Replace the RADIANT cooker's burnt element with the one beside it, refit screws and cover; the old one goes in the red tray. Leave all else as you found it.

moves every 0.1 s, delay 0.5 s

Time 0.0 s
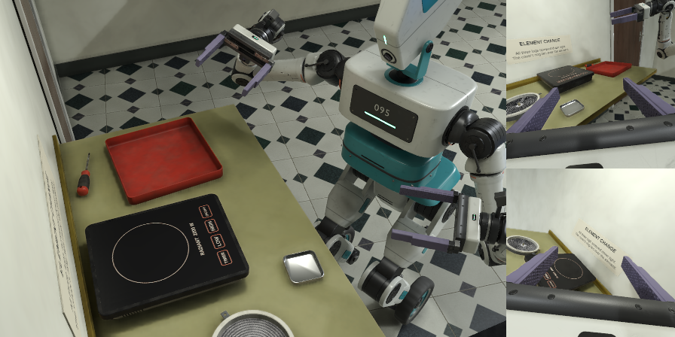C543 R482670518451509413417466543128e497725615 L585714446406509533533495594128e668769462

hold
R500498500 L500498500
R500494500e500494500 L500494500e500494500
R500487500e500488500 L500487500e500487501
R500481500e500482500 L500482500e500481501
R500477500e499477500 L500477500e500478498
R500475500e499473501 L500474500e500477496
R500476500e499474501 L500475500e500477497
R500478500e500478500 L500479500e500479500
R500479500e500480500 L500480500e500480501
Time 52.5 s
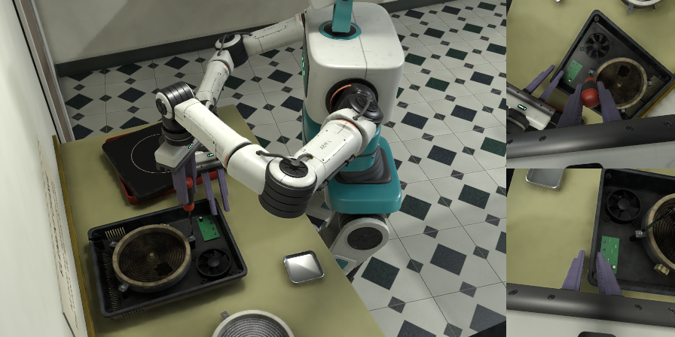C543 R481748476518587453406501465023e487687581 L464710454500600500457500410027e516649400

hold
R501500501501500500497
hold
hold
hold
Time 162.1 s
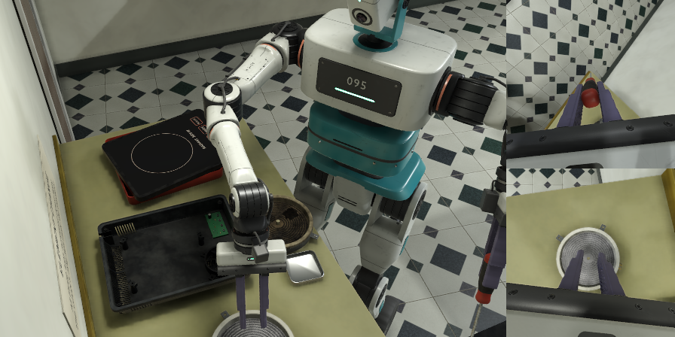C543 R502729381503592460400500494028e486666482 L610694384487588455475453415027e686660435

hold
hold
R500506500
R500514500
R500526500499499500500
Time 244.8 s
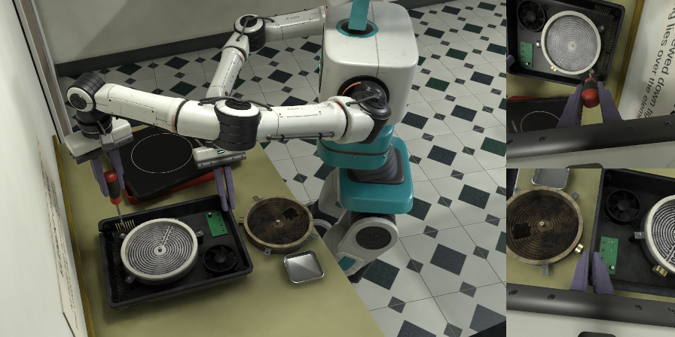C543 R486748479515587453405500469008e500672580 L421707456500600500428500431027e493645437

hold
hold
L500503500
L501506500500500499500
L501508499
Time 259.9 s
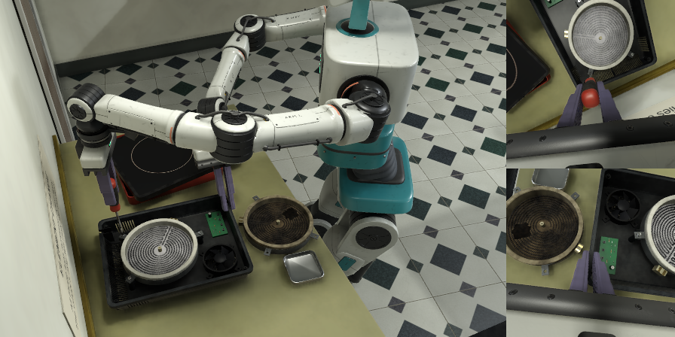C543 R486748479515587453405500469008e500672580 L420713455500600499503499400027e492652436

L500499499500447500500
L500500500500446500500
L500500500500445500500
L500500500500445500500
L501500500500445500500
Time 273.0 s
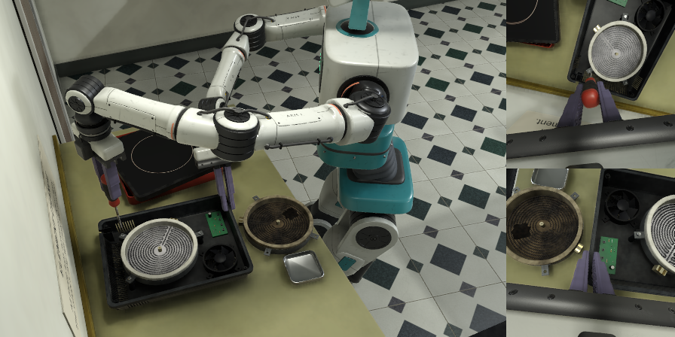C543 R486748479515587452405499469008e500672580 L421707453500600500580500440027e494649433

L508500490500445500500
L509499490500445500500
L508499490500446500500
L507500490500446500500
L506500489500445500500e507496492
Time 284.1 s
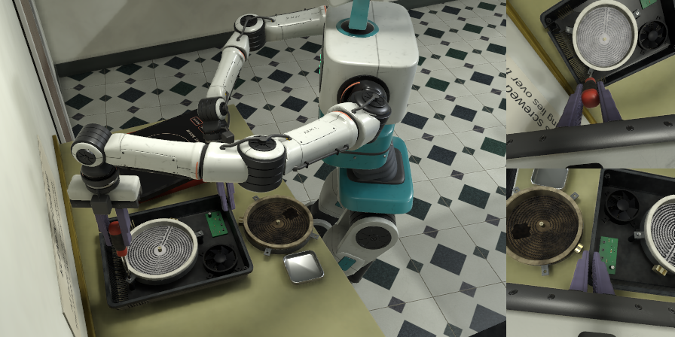C543 R486748479515587452405499469008e500672580 L430713422500600500597500477027e505651417

L500504500500533500500
L500504500500512500500
hold
hold
L500499500501495500500
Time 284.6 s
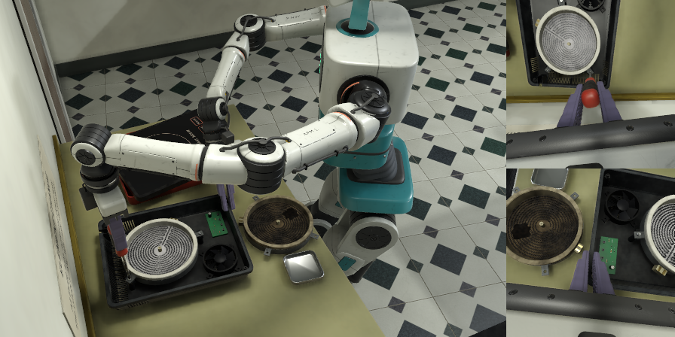C543 R486748479515587452405499469008e500672580 L430713422500600500531500405027e505652416

L500496500501486500500e499494501
L500495500500469500500
L500496500500454500500
L500499499500447500500
L500500499500445500500
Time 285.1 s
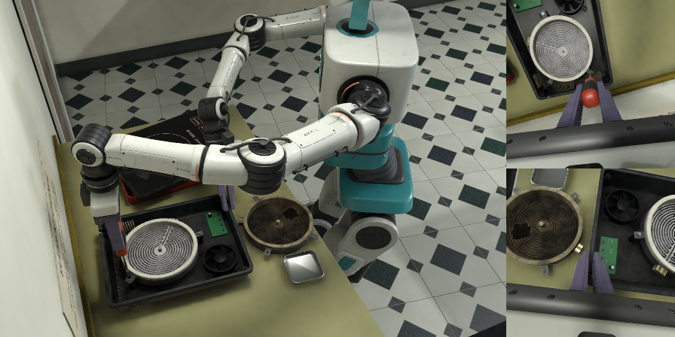C543 R486748479515587452405499469008e500672580 L430713422500600500525500403027e505652416

L500500499500445500500
L501500500500445500500
L501500500500445500500
L501500500500445500500e501496500
L500500500500445500500
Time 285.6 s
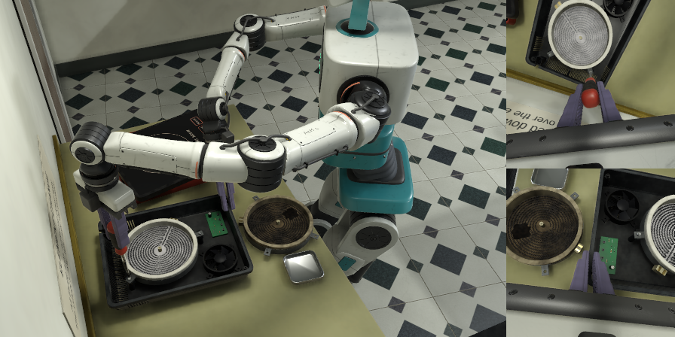C543 R486748479515587452405499469008e500672580 L430711422500600500588500453027e505651417

L500499500500445501500
L500500500500445500500
L500500500500445500500
L500500502500445500500
L501499501500445501500
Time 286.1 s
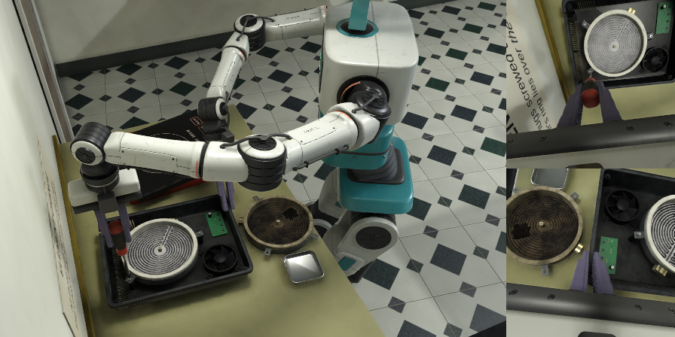C543 R486748479515587452405499469008e500672580 L431711422500600500585500553027e505650417

L501499500500445501500
L500500500500445500500e500496501
L499500501500445499500
L499500501500445500500
L500500501500445500500
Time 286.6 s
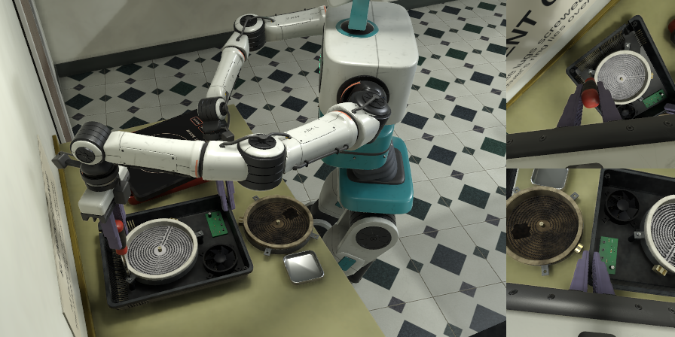C543 R486748479515587452405499469008e500672580 L431711422500600500497500600027e506650416

L500500500500445500500
L499500500500445500500
L499501500500449500500e501497501
L500504500500468500500
L500506500
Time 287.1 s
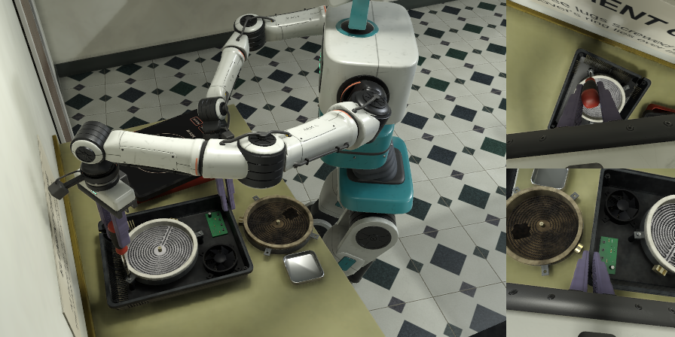C543 R486748479515587452405499469008e500672580 L431712423500600500412500547027e505649417

L501506500500504500500
L500504500500515500500
L500504500500532499500
L500504499500547499500
L501504499500555500500
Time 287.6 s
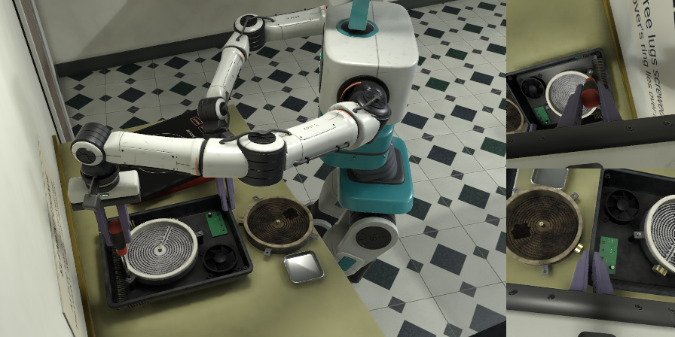C543 R486748479515587452405499469008e500672580 L430713423500600500402500479027e505649417

L501504499501556500500
L501504499501556500500
L500504499500556500500
L500504499500556500500e501500499
L500504499500556500500e499498500
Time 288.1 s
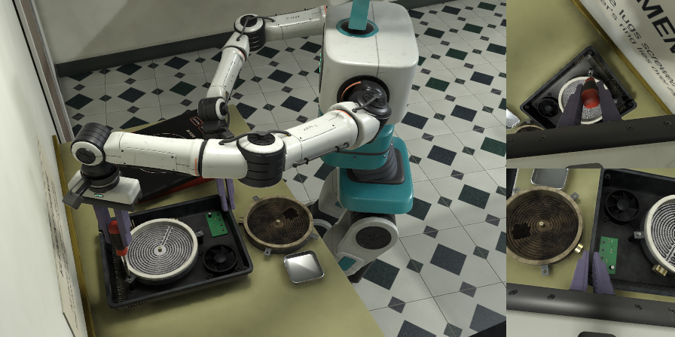C543 R486748479515587452405499469008e500672580 L431713423500600500410500543027e505649417

L500504499500557500500
L500504499500557500500
L499504499500556500500
L499504499500556500500
L499504499500556500500
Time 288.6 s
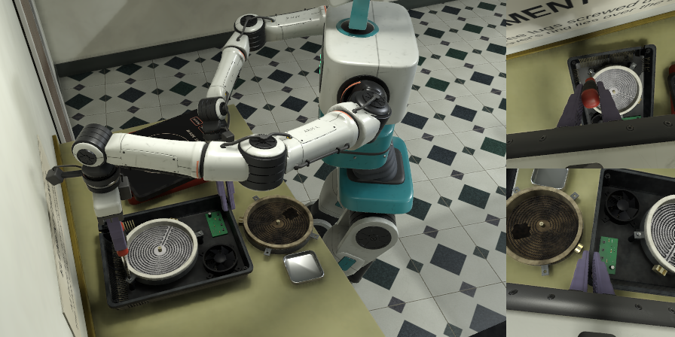C543 R486748479515587452405499469008e500672580 L431713422500600500491500600027e506650416

L499504499500556500500
L499504499500556500500
L499504500500556500500
L499504500500557500500
L499504500500557500500e500500500
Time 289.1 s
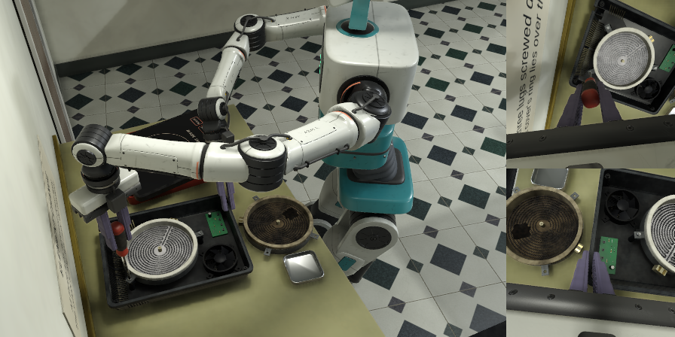C543 R486748479515587452405499469008e500672580 L431713422500600500582500557027e505651416

L499504500500556500500e500499500
L499504500500556500500
L499504500501556500500
L500504500501552500500
L500504500500533500500
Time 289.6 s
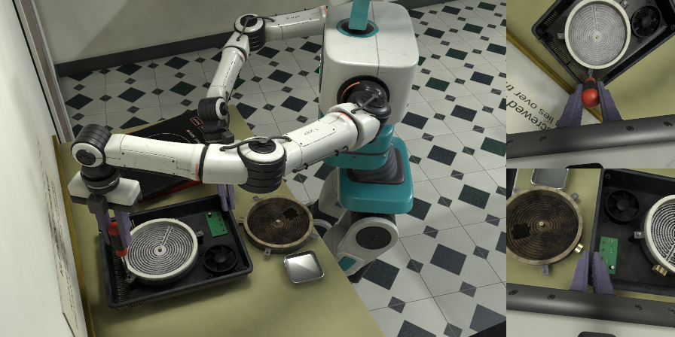C543 R486748479515587452405499469008e500672580 L430713422500600500590500457027e505652417

L500504500500513500500
hold
hold
L500499500500494500500
L500495500500485500500
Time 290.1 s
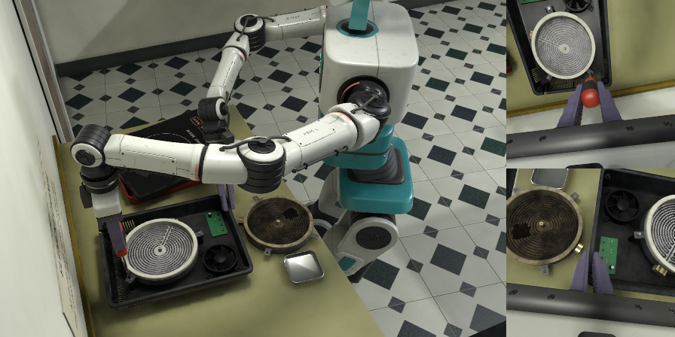C543 R486748479515587452405499469008e500672580 L430713422500600500523500403027e505652417

L500495499500469500500
L500497499500454500500
L500499500500447500500
L500500500500445500500e502496500
L500500500500445500500
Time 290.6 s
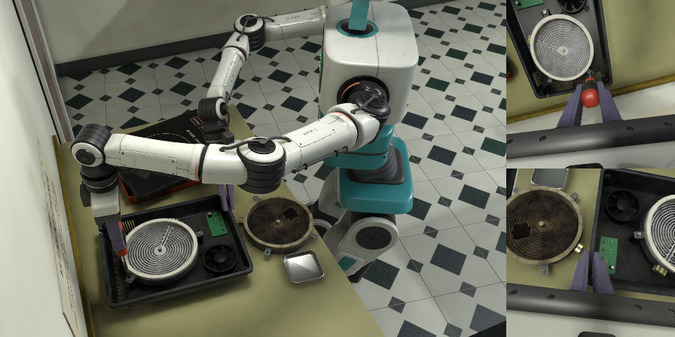C543 R486748479515587452405499469008e500672580 L430712422500600500532500405027e505652417

L500500500501445501500
L501500499500445501500
L501500499500445500500
L500499500500445500500
L500500501500445500500
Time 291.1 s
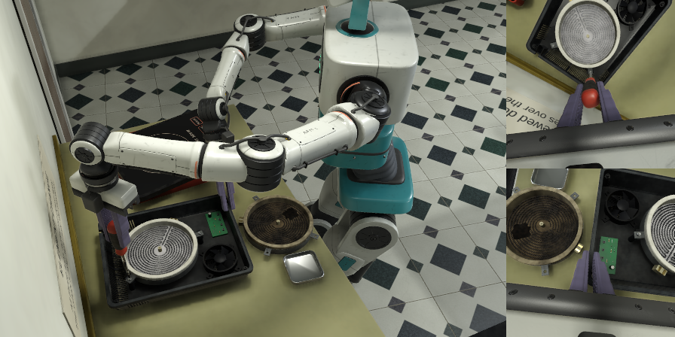C543 R486748479515587452405499469008e500672580 L430712422500600500596500472027e505650417

L501500501500445500500
L501500500500445500500e501496500
L500500500500445500500
L500499501500445500500
L500500501500445500500
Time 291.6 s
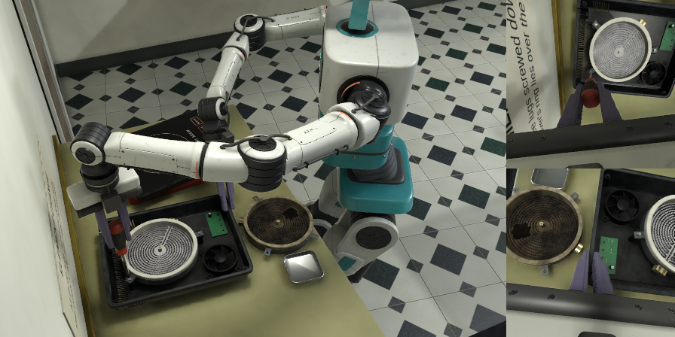C543 R486748479515587452405499469008e500672580 L430712422500600500572500569027e505651416

L500500500500445500500
L500500500500445500500
L500500500500445500500
L500500501500445500500e500495501
L500500500500445500500
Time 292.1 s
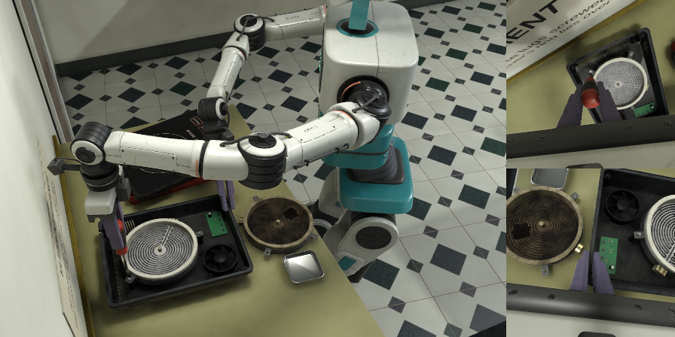C543 R486748479515587452405499469008e500672580 L431712423500600500476500597027e505650417

L499500501500445500500
L500501500500449500500
L500500500500468500500
hold
hold
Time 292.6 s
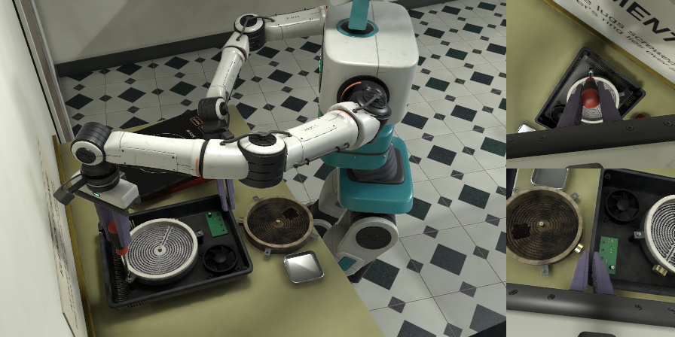C543 R486748479515587452405499469008e500672580 L431712423500600500404500528027e505648417

L500500500500500500500
hold
L500501500
L500504500
L500507500500501500500
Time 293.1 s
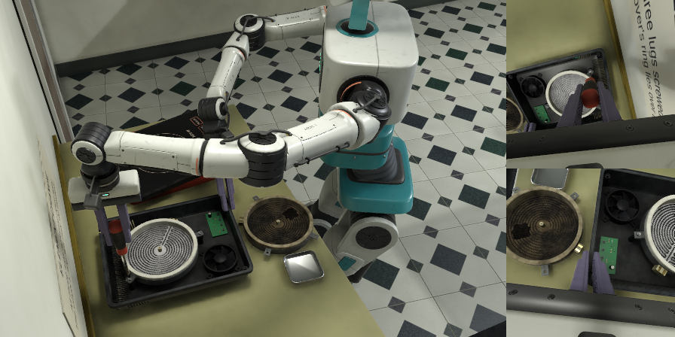C543 R486748479515587452405499469008e500672580 L430712423500600500402500479027e505648417

L500505500500506500500
L500504500500514499500
L500504500500531499500
L501504499500547500500
L501504499500554500500
L501504499500556500500
L500504499500556500500
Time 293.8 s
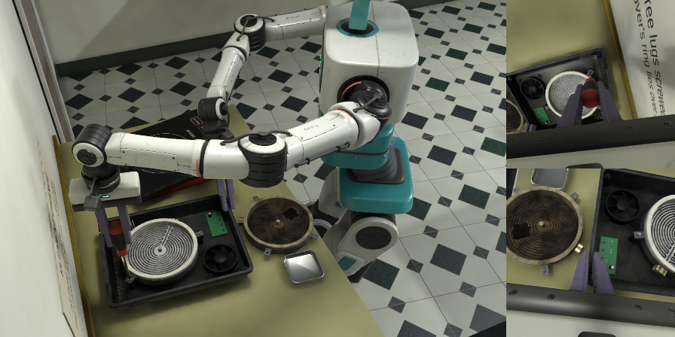C543 R486748479515587452405499469008e500672580 L430713423500600500401500486027e505649417

L500504499500556499500e500499501
L500504499500556499500
L500504499500556500500
L500504498500555500500
L500504498500555500500
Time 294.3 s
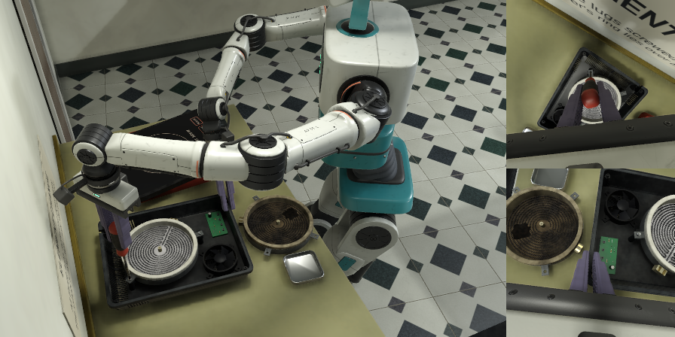C543 R486748479515587452405499469008e500672580 L431713423500600500427500569027e506650416

L499504499500556500500
L499504499500556500500
L499504499500556500500
L499504499500556500500
L499504500500556500500
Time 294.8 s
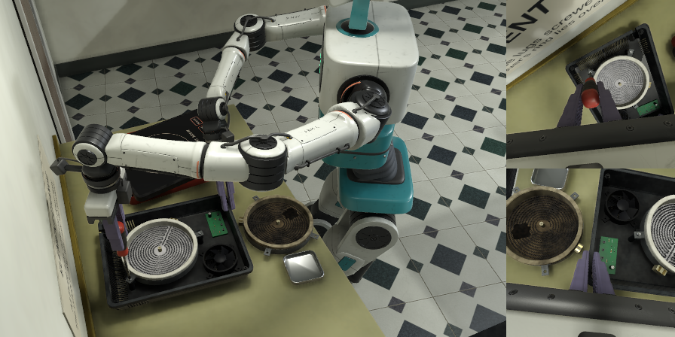C543 R486748479515587452405499469008e500672580 L431713422500600500523500597027e506651416

L499504500500555500500e501499500
L499504500500555500500
L499504500500556500500
L499504500500556500500
L499504500500556500500
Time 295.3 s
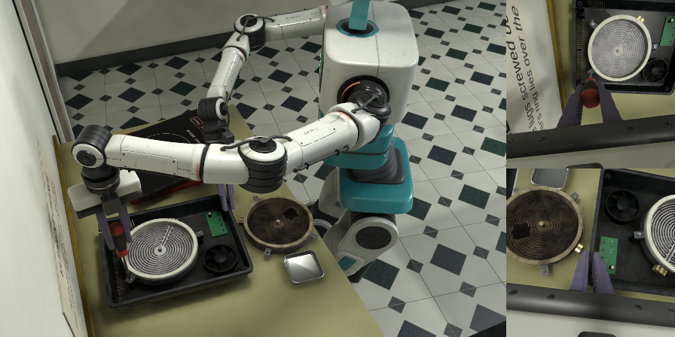C543 R486748479515587452405499469008e500672580 L431713422500600500596500529027e505652416

L499504500500556500500
L500504501500552500500
L500504500500532500500
L500504500500512500500
hold
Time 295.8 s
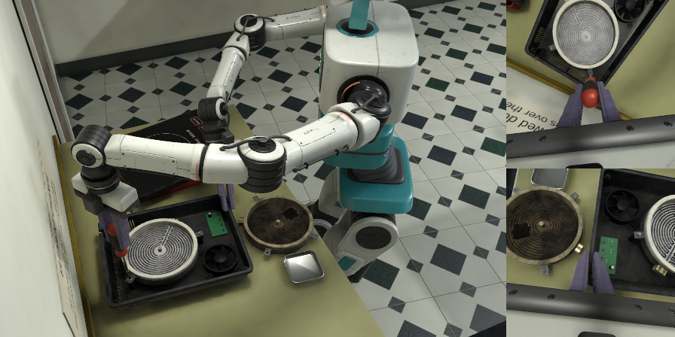C543 R486748479515587452405499469008e500672580 L430713422500600500573500432027e505652416

hold
L499499500501494500500
L499495499501485500500
L500495500500471500500
L500497500500458500500e500495501
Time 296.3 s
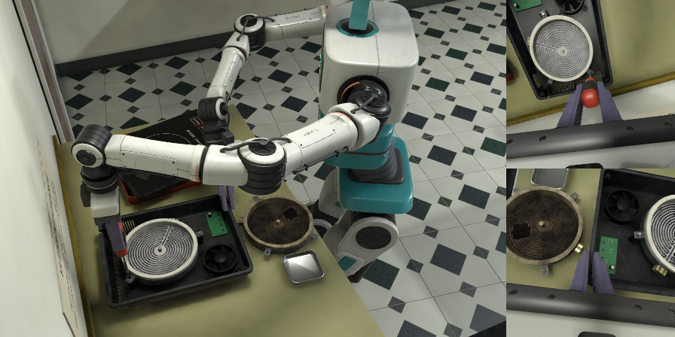C543 R486748479515587452405499469008e500672580 L430713422500600500521500402027e505652416

L500499499500452500500
L500499500500450500500
L501500500500450500500
L500500499500451500500
L500500499500451500500
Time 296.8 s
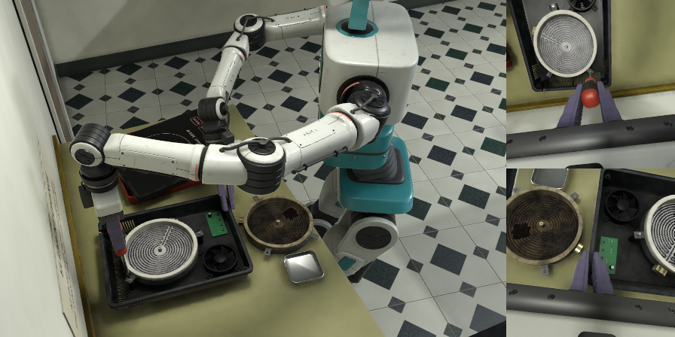C543 R486748479515587452405499469008e500672580 L430712422500600500552500414027e505651417

L501500500500450500500
L501500500500450500500
L500500500500450500500e500496501
L500500501500450500500
L500499501500450501500
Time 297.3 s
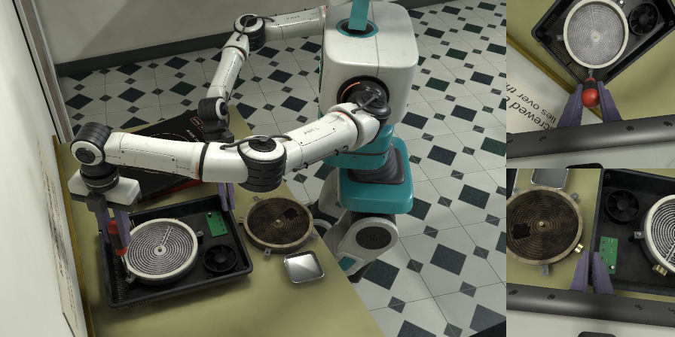C543 R486748479515587452405499469008e500672580 L430712422500600500600500491027e505651417

L501500500500450501500
L501500500500451500500
L500500501500451500500
L500500501500454500500
L500500500500471500500
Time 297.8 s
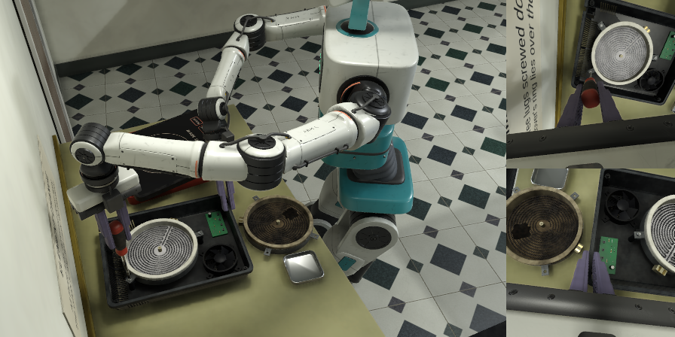C543 R486748479515587452405499469008e500672580 L430712422500600500565500576027e505650416

hold
L500500500500498500500
hold
hold
L500504500
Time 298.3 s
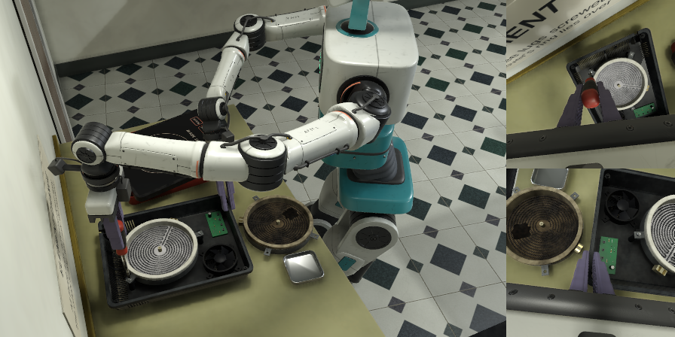C543 R486748479515587452405499469008e500672580 L431712422500600500483500599027e505650416

L500507501500501500500
L500506500500506500500
L500504499500514500500
L500504499500529500500
L500504499500543500500e501499499
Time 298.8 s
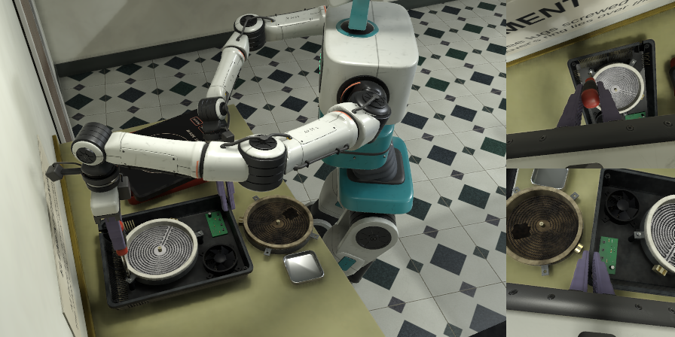C543 R486748479515587452405499469008e500672580 L431712422500600500479500598027e506650416

L500504499500549500500
L499504499500550499500
L499504499500551499500
L499504499500551500500
L500504499500551500500
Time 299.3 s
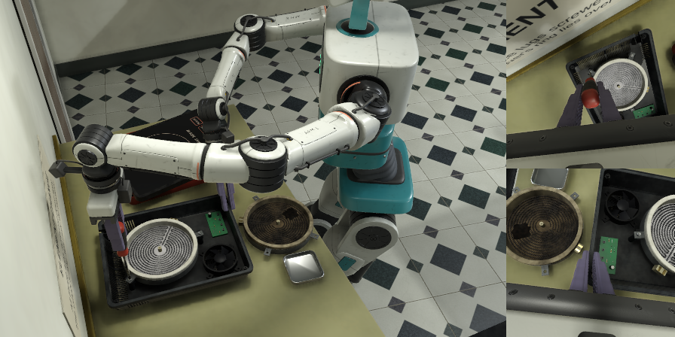C543 R486748479515587452405499469008e500672580 L431713422500600500511500599027e506650416

L499504500500550500500
L499504500500551500500
L499504500500551500500
L499504500500552500500e500499500
L499504500500550500500
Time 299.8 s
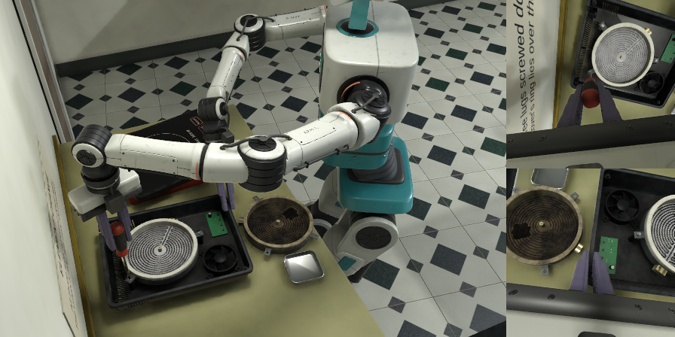C543 R486748479515587452405499469008e500672580 L431713422500600500587500549027e505651416

L499504500500538500500
R500500500500500500500 L499500500500500500500
hold
hold
hold
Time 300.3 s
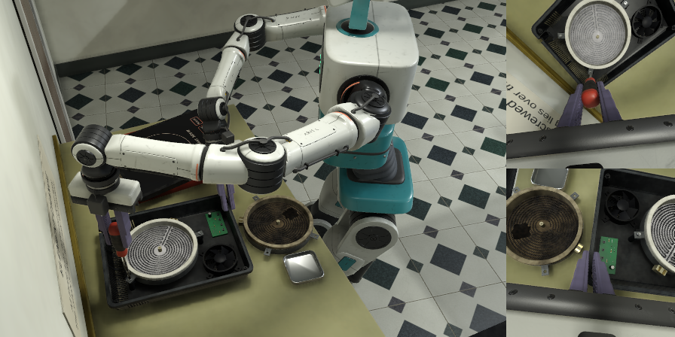C543 R486748479515587452405499469008e500672580 L430713422500600500592500460027e505651416

hold
L500501499500501500500
L500502499500506500500
L500504499500511500500
L500504499500515500500
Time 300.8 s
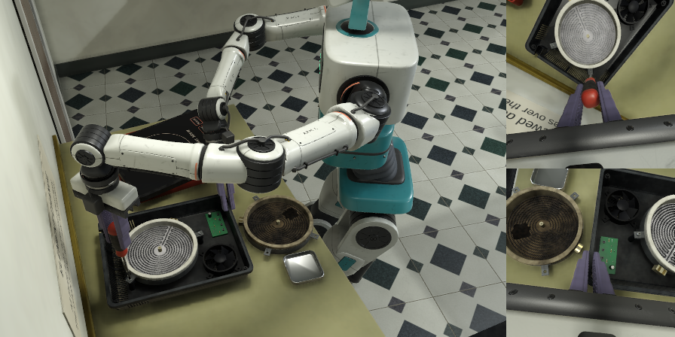C543 R486748479515587452405499470008e500672580 L430713422500600500588500453027e505651417

L500504499500517500500
L500504500500518500500
L500504500500518500500
L500504500500513500500
hold
hold
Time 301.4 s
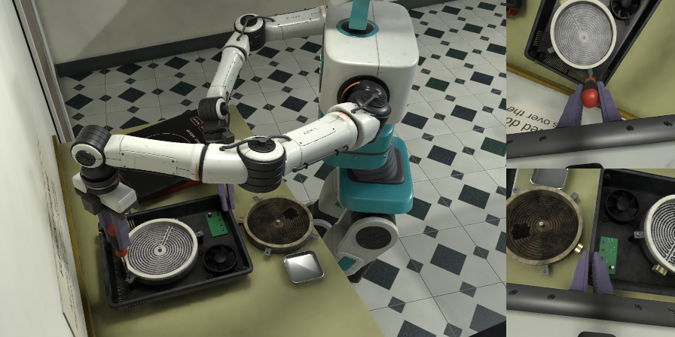C543 R486748479514587452405499470008e500672580 L430713422500600500579500439027e505652417

L500503500500500500500
L500502500500497500500
L500500500
L500498500
L500494500
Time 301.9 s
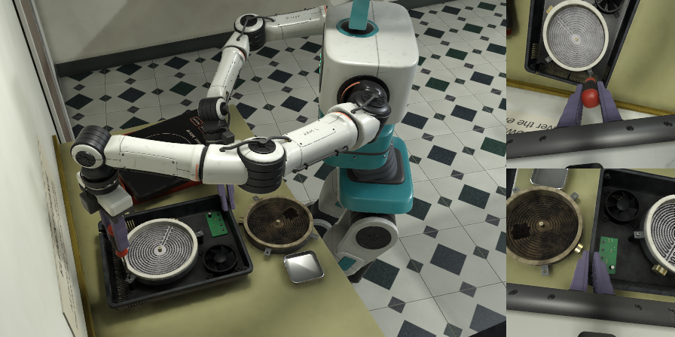C543 R486748479514587452405499470008e500672580 L430713422500600500568500427027e505652416

L500491500
L500493500
hold
hold
hold
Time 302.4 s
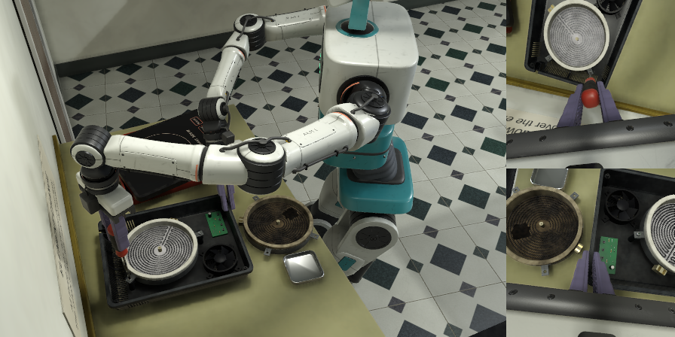C543 R486748479514587452405499470008e500672580 L430712422500600500570500429027e505652416

R497500497500499500500 L500497501
R494500495500498500500 L500493501
R490500491500497500500 L499487500
R488500489500497500500 L499484499
R488500489499497501500 L500487499
R490500490 L500492499
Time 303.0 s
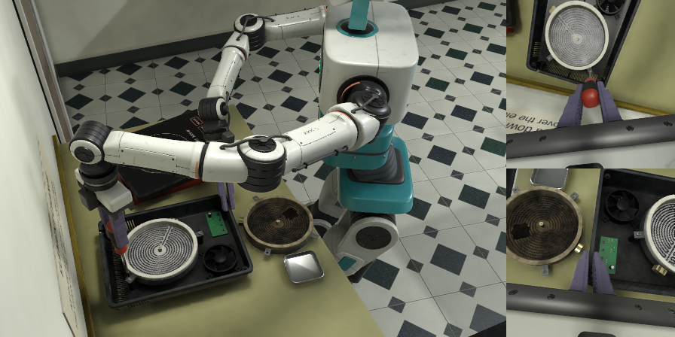C543 R486748479515587452405499469008e500672580 L430710422500600500570500429027e505651417

R493500492498498501500 L499496500
hold
hold
hold
hold
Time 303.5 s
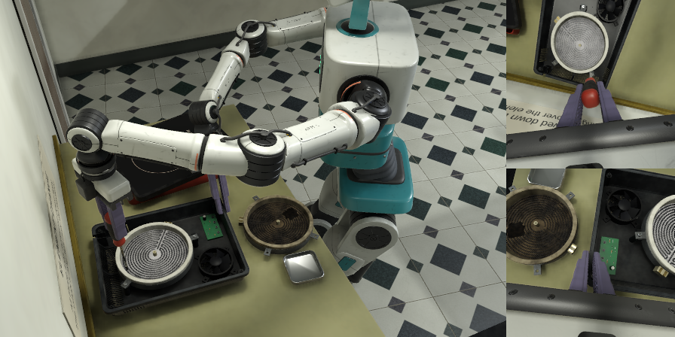C543 R482748476517587454406501466009e501674573 L430703422500600500570500429027e505648418

hold
hold
L500501499
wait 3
R500500500500500500500
hold
hold
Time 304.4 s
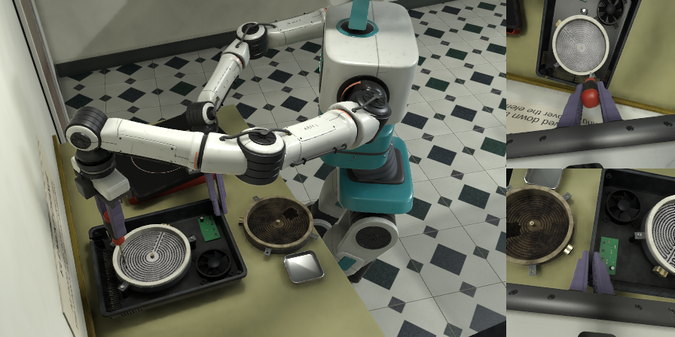C543 R481748475517587454406500465009e502674572 L430703422500600500570500429027e504648418

hold
R500500500500499500521
hold
hold
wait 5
R500492498499499500500 L500492500
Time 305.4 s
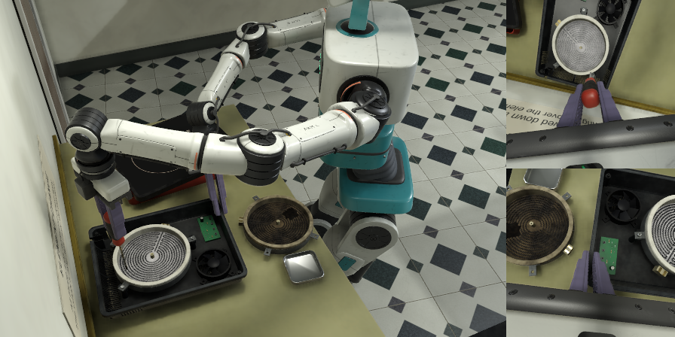C543 R481748475517587454406500466016e502674573 L430703422500600500570500429027e504648418

R500482498 L501484503
R499467500 L505482518502502502500
R500457503500503499503 L511486534504505505500
R498458515500514495500 L514492545506506506500
R497466528500525490505 L516497550507507506500
R495475537499532486500 L516500553507507506500
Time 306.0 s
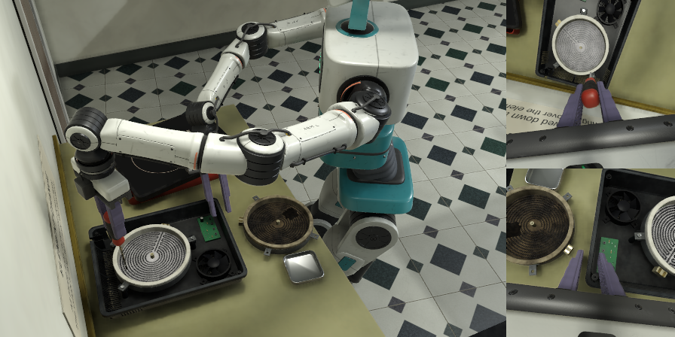C543 R481746475518587454407500464029e501673573 L430701422500600500570500429027e504647419

R495480540498535483508 L516501552507507507500
R495482541498535482500 L516501551507507507500e509502492
R495483542498535481500 L516500552506507507500
R495483542497535480500e515483549 L516500552506507507500
R495483541496535480505 L516500552506508507500
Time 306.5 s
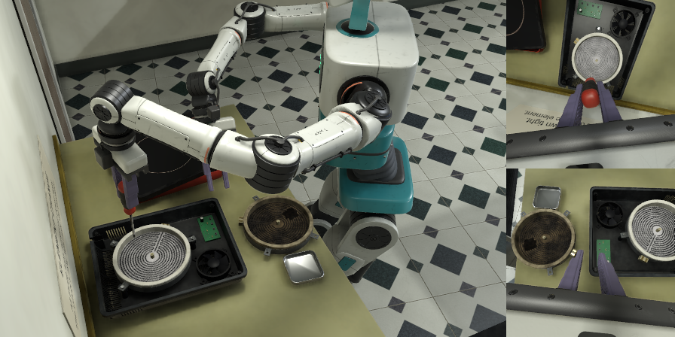C543 R480726483513585449401509490034e500660590 L437696443490599509562513422027e512648410

R495482541495534479500 L516500551506507507500
R495482542494533478503 L515499552506507508500
R494482542494532477500 L515499552505507508500
R494482541493531477500 L516499551505507508500e492495508
R495483541492531476500 L516499551505507509500
